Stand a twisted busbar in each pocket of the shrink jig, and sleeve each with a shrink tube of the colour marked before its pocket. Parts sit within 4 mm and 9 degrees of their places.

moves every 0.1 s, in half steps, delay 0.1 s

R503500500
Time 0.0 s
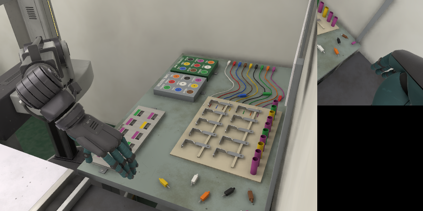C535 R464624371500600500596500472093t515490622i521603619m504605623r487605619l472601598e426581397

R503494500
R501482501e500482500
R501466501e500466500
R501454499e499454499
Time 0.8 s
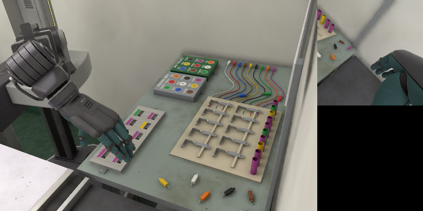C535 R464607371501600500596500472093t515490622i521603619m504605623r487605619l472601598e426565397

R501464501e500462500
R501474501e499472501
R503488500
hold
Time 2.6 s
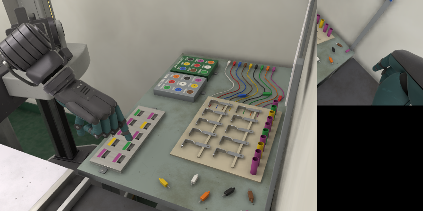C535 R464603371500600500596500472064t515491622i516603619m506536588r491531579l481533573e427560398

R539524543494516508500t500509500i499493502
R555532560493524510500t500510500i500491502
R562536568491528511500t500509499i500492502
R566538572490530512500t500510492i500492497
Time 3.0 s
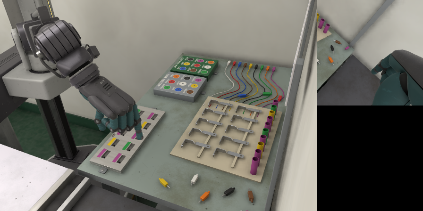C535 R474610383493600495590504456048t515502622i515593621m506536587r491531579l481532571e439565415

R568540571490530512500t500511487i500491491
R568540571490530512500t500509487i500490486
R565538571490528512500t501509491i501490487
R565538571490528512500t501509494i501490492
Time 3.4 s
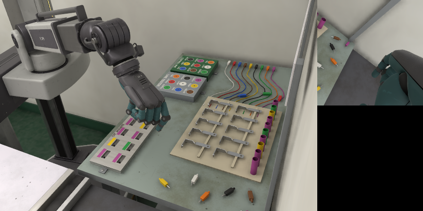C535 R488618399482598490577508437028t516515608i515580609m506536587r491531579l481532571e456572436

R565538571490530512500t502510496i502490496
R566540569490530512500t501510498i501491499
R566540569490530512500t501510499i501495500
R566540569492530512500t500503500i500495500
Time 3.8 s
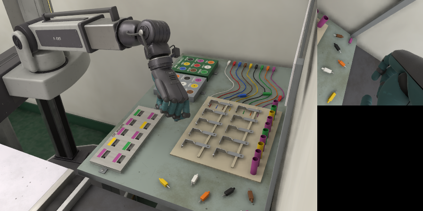C535 R501627414470595488560509420010t517528604i517569605m506536587r491531579l481532571e476580454

R566540569492528512500i501495500
R565540568490528512500t500499500
R565540568490530512500t500502500
R565540568491530511500t500501499i500497498r500500499
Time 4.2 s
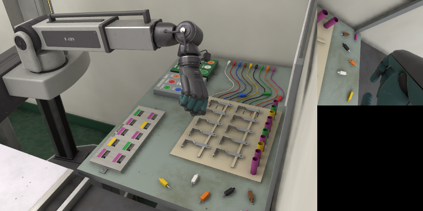C535 R515636430458590489539507408007t517529604i518565605m506536587r491531579l481532571e499589469

R565540568492530512500t501507497i501492496m500499497r500499497l501500497
R564538566492528512500t500501500i500500499m500500501r500500499l501500500
R560536562492526512500t500500501i499503501m500500501
R550532552493522510500
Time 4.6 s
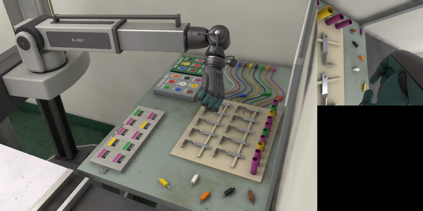C535 R529645446447585493516502401003t518531604i518563604m506536587r491531578l481532570e521598481

R541524541495518507500
R526516528498512504500
R514510515500506503500
R506504503
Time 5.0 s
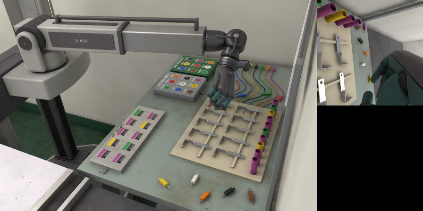C535 R534648452444583495509500400004t518531604i518564604m506536587r491531578l482532571e532603486

R503500500500502500500
hold
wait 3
R500500497
R499500496
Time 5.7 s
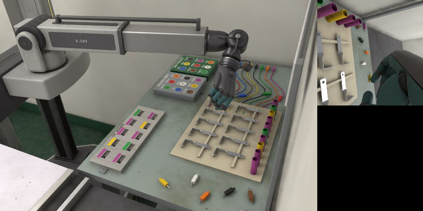C535 R534648452444583496508500400004t518531604i518564604m506536587r491531578l482532571e532603486

hold
hold
R501500499
B500503499
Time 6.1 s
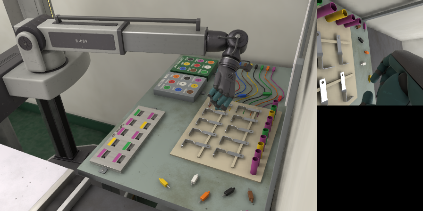C535 R534648452444583496508500400004t518531604i518564604m506536587r491531578l482532571e532603486

B499510497
B498520494
B498530490
B498539487
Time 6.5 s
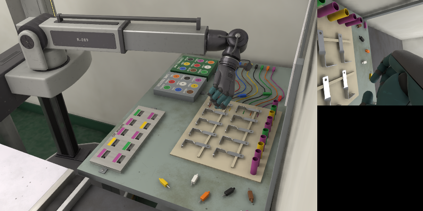C535 R534648457444583497505500400004t518531604i518564604m506536587r491531578l482532571e533603491

B497547485
B496553483
B496557482
B496559481
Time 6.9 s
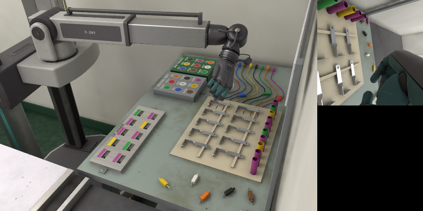C535 R536648470444583500501500400004t518531604i518564604m506536587r491531578l482532571e536603504

B497561480
B497560480
B496558482
B496554483
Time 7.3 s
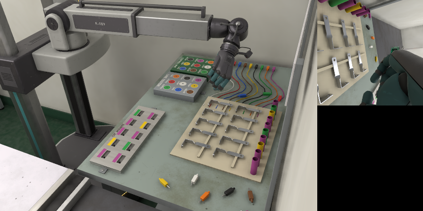C535 R539648486444583503495500400004t518531604i518564604m506536587r491531578l482532571e541603520

B497548485
B497540487
B498532489
B498523492
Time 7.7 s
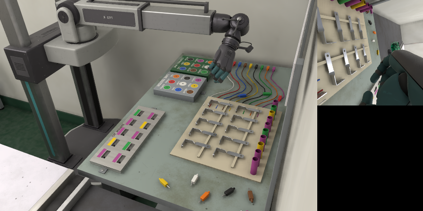C535 R541648496444583505491500400004t518531604i518564604m506536587r491531578l482532571e545603530

B499513496
hold
hold
hold
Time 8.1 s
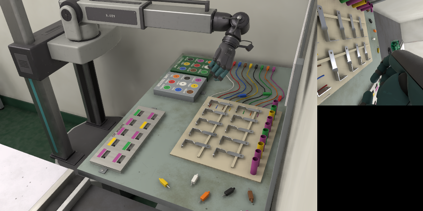C535 R541648498444583506490500400004t518531604i518564604m506536587r491531578l482532571e545603532

hold
R502526504499498504500
R504558508501498508500
R507582510502496514500
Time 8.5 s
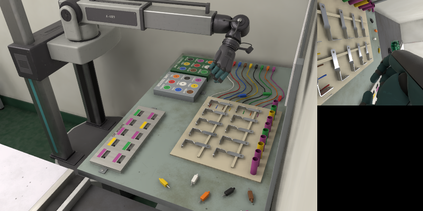C535 R541654499442581505491500400004t518531604i518564604m506536587r491531578l482532571e547609533

R506592512501496516500
R506594512502496514500
R506584509501496511500
R504560505
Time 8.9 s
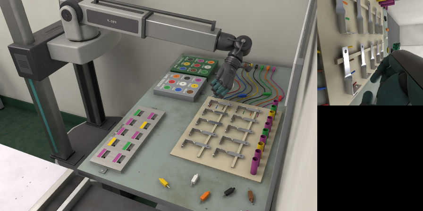C535 R542673501433574504494500400004t518531604i518564604m506536587r491531578l482532571e552629536

R502538504500500503500
R500518503
R500506500
hold
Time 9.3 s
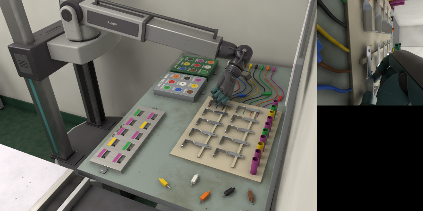C535 R542679502432573504494500400004t518531604i518564604m506536587r491531578l482532571e552634536

hold
Rt500504500i500497500
Rt500505500i501496500
Ri501496500
Rt500503500i501495499
Ri500495499
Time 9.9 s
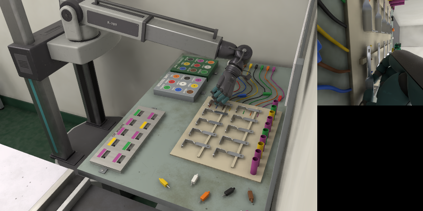C535 R542679502432573504494500400000t518536604i519559604m506536587r491531578l482532571e552634536

Rt500502500i500495499
Rt500502500i501495499
Rt500503500
Rt500501498i500498498
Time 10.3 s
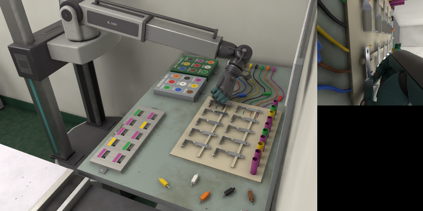C535 R542679502432573504494500400000t517538605i520554603m506536587r491531578l482532571e552634536

Rt501505496i501496496m500499497r500499497l501500498
Rt501508494i501492494m500498496r500499496l502499496
Rt501509495m500498496r500499496
Rt501510495i501492495m500498496r500499496l502500496
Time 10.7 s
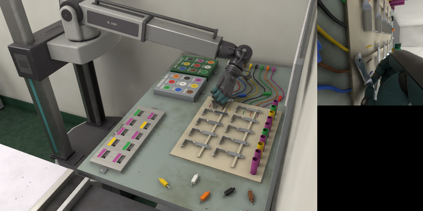C535 R542679502432573504494500400000t518540602i522551601m506534583r491530575l482531567e552634536

Rm500498496r500499496l502500496
Rt502510494i500492495m500499496r500499496l501500496
Rm501499496r500499496l501499496
Rm501499496r500499496l501500496
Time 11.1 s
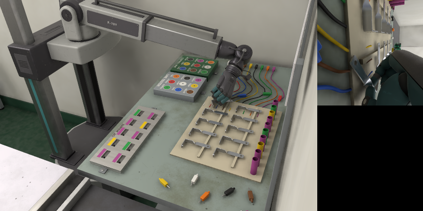C535 R542679502432573504494500400000t517540603i520552602m506533579r491529572l483531562e552634536

R498496499m500499496r500499496l501500497
R498488499m500499496r500499496l500500498
R494472501499500494500m500500496r500500496l500500498
R489454504495502486500
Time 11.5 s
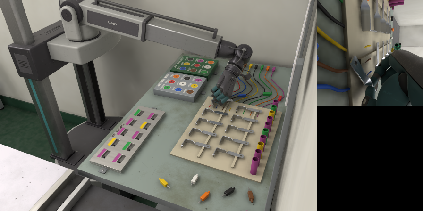C535 R542677502432574504494500400000t517540603i520552602m507532574r492528567l483530558e551631536

R478440503493506480500
R467432497492508474500t502511494m500501498r500501497
R452438484493508470500
R438452465492510468500
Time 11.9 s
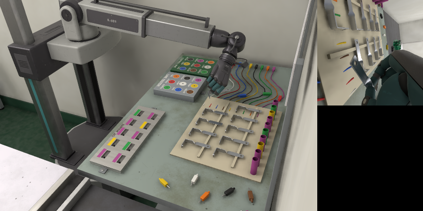C535 R537664502446584502489496401000t517540603i520552602m507532571r492528565l483531557e538616537

R430464449490510470500
R425472437489508471500
R420476434489508471500
R418480432492508471500
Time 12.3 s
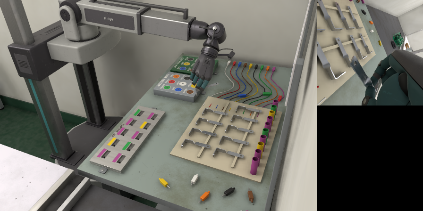C535 R522657491467595499481493402000t517541603i520552602m507533570r492529565l483531557e515607529

R420480434492508471500
R420478434489508471500
R420480434489508471500
R420484434490508470500
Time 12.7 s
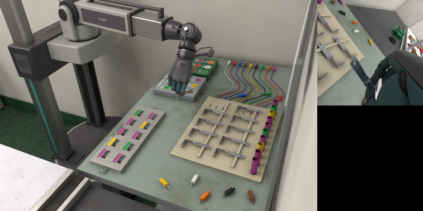C535 R505652476489599494473492404000t517541603i520552602m507533570r492529565l483531557e492603520

R420488434490508470500
R420492434490510470500t503511493r500500498
R418498432490510470500
R418500432487508470500
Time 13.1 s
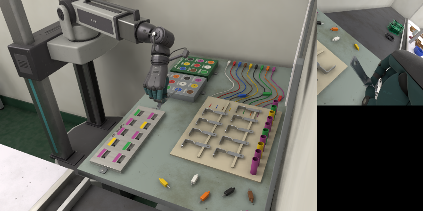C535 R488650461512599488465493407000t517541603i520552602m507533570r492529564l483531556e469602511

R418502432487508470500
R420502434490510470500
R423504433490510470500
R424504434490508470500
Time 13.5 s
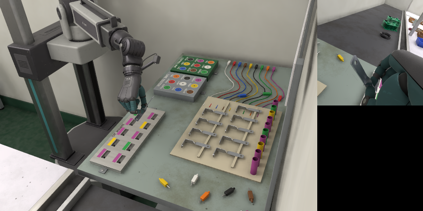C535 R471650446534592479457495410000t518541603i520552602m507533570r492529564l483531556e448605503

R431502442491508476500
R442502453493508480500
R461504465494506485500
R477502477496502489500
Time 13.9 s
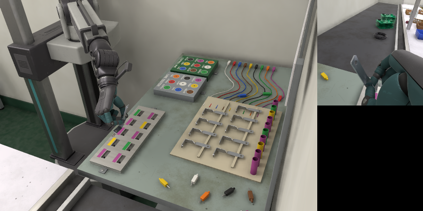C535 R457650433549582471451499413000t518541603i520552602m507533570r492529564l483531556e434609496

R489500489
R495500496498502499500
hold
hold
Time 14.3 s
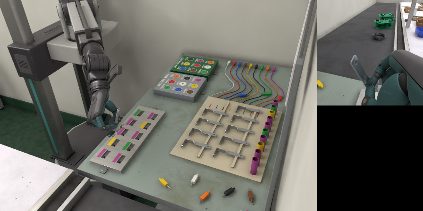C535 R455650432551580470451499413000t518541603i520552602m507533570r492529564l483531556e432609496

hold
hold
R503502500
R504502501
hold
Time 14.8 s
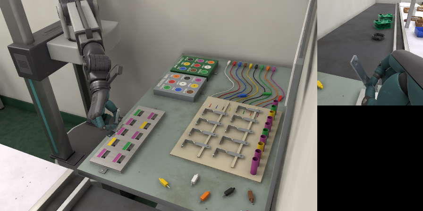C535 R455650432551580470450499413000t518541603i520552602m507533570r492529564l483531556e432610496

Rt503511492i501492495
hold
hold
R505524496500498500500
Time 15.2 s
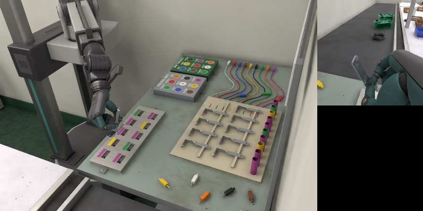C535 R455650432551580470450499413000t518541603i521552602m507533570r492529564l483531556e433610496

R509550494500498497500
R512568491501498496500
R512576491499498494500
R510570493498498496500
